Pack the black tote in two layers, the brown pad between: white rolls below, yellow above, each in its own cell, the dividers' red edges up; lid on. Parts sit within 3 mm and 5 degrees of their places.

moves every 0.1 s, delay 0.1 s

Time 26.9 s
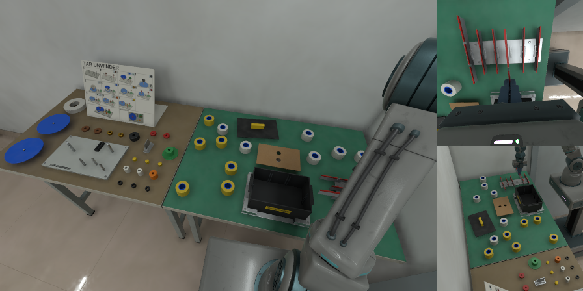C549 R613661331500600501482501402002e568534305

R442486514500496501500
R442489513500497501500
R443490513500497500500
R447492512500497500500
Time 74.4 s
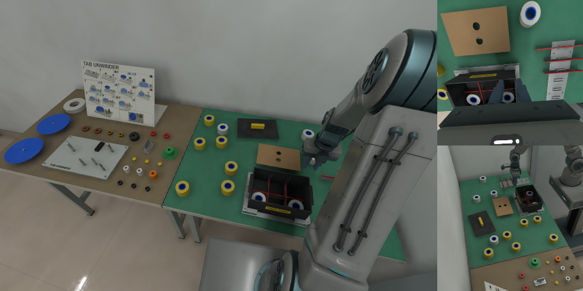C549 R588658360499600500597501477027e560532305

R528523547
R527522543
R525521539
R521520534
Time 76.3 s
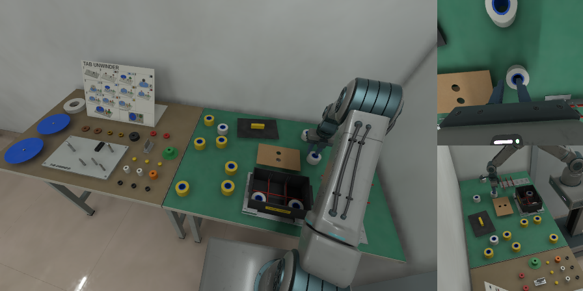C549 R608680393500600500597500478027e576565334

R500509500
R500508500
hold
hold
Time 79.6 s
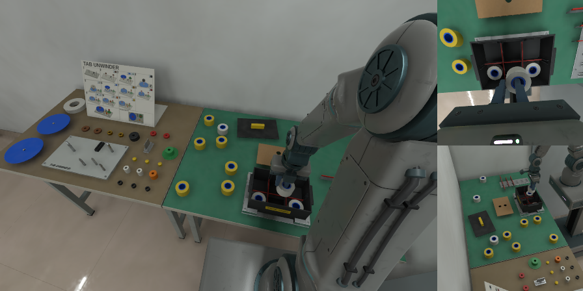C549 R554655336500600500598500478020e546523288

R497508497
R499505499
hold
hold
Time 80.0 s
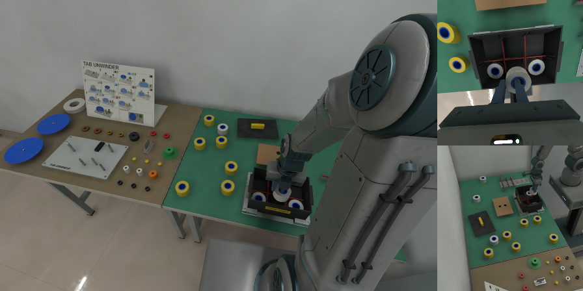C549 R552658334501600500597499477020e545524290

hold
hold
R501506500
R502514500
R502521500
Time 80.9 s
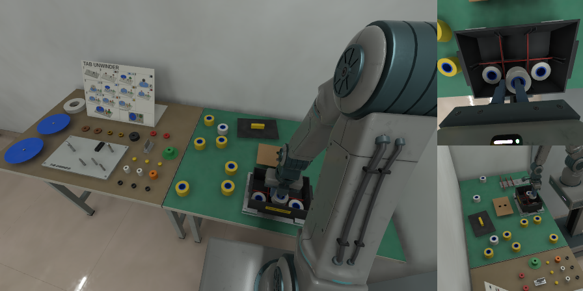C549 R553670334500600500598500478020e548529303

R500522500
R500518500
R500514499
R500510500
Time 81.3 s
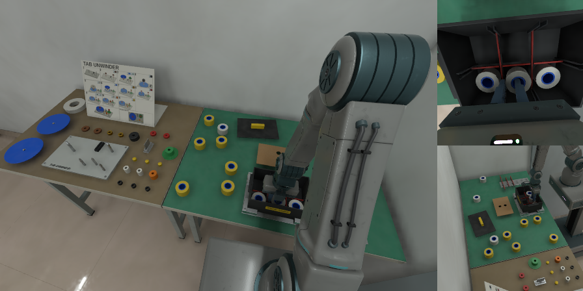C549 R553680334500600500598500478020e550536314

R500506500
R500503500
hold
hold
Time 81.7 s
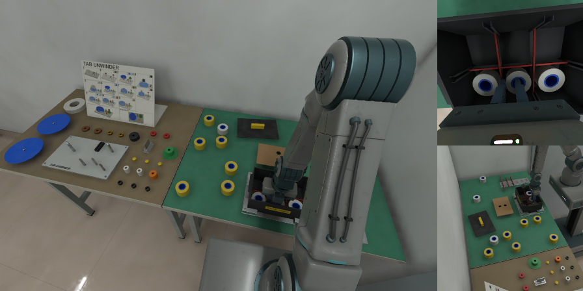C549 R553683334500600500598500478020e550538317

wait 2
R500502500500500500510
R500502500500500500503
R500502500
R500501500
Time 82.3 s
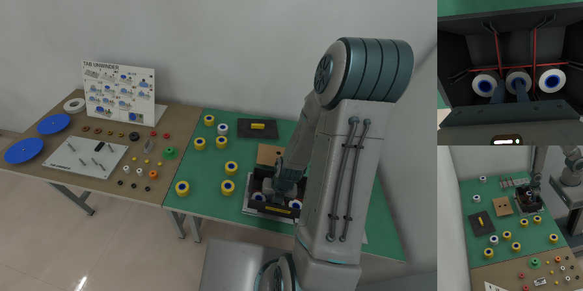C549 R553683334500600500598500478023e550538317

R500502500
R500501500
R500497500
R500491499500500500504
R500484499
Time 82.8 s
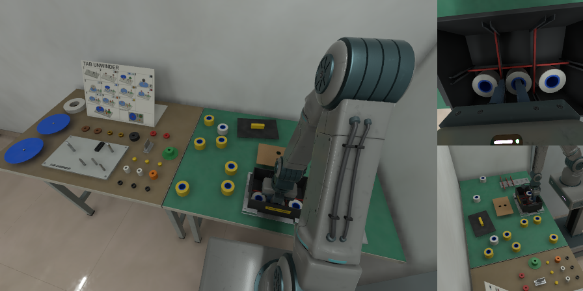C549 R553683334500600500598500478023e550538317

R500477501
R499468503
R497459506
R494451514
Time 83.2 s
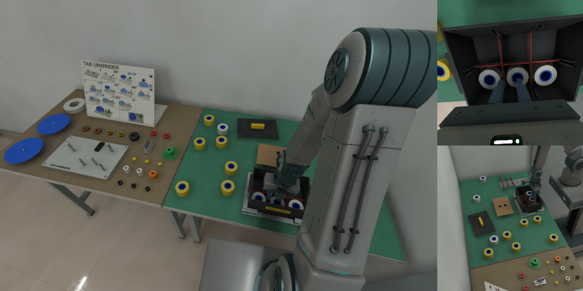C549 R552673334500600500598500478027e548531307

R490450523
R484461537
R479476548
R476494555
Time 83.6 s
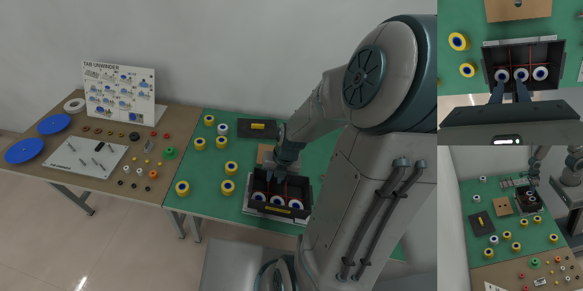C549 R548653345500600501598500478027e544524293

R475508556
R474515556
R475516556
R475516556
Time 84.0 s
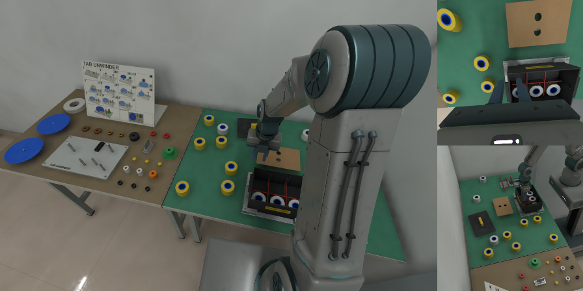C549 R538654368500600500598500478027e540532308

R476517556
R475517556
R476516556
R476516556
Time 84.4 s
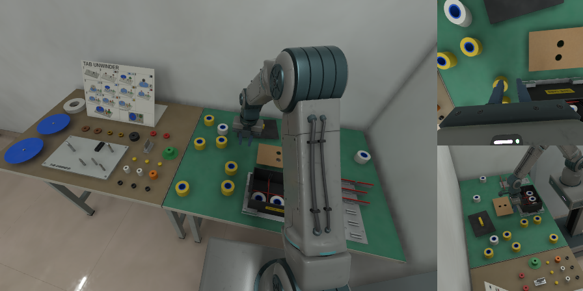C549 R527661393500600499598500478027e534546326

R477517554
R478517550
R481516545
R484516539
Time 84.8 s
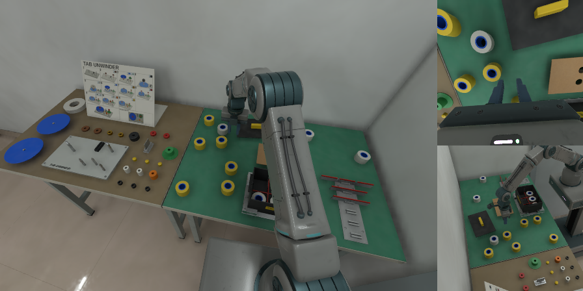C549 R517668416500600499598500478027e529566341

R487516533
R490515525
R493514518501501500500
R496512511
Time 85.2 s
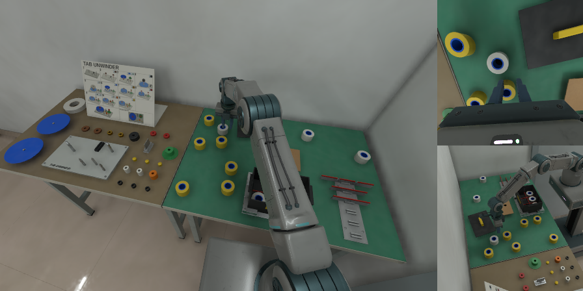C549 R511674430500600499598500478027e525585349

R498510505
R500505502
hold
hold
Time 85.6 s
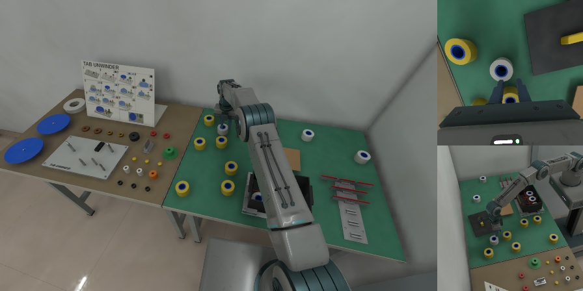C549 R509679433500600500597500477027e525592351

hold
B503500500
B511500500
B518500500
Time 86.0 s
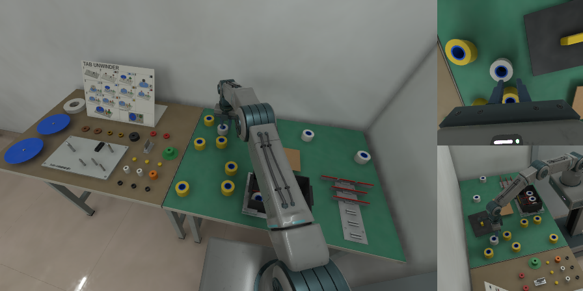C549 R510678434500600500597500477027e525592351

R500502501 B515500500
hold
hold
hold
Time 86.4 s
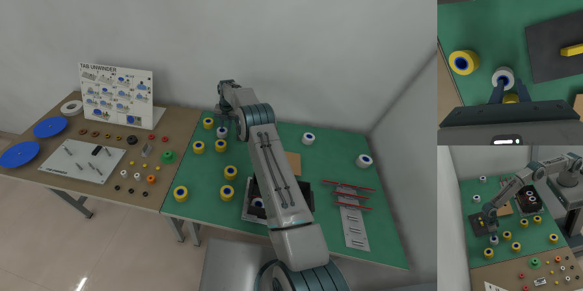C549 R510679433500600500597500477027e525592351

hold
hold
hold
hold
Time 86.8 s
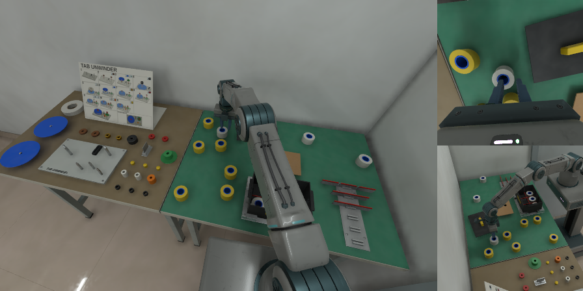C549 R509679433500600500597500477027e525592351

hold
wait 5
R501504500
R501508500
R501510500
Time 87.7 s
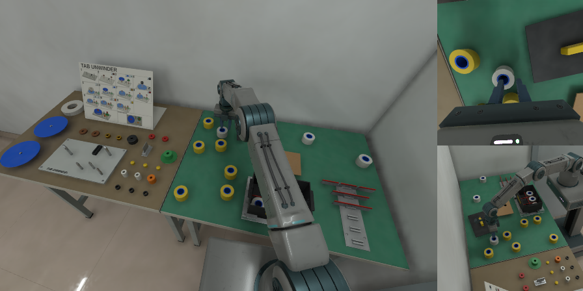C549 R510679433500600500597500477027e525593351

R500509500
R500508500
R500507500
R500505500
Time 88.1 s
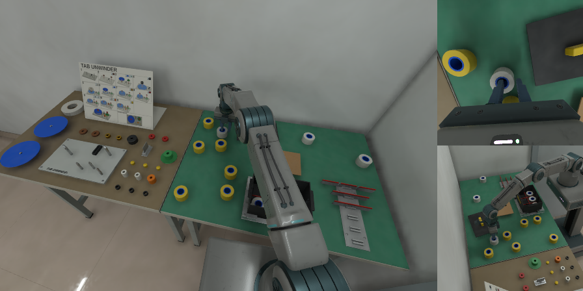C549 R510683433500600500597500477027e525595352

hold
hold
R500499500500500500497
R500499500500500500496
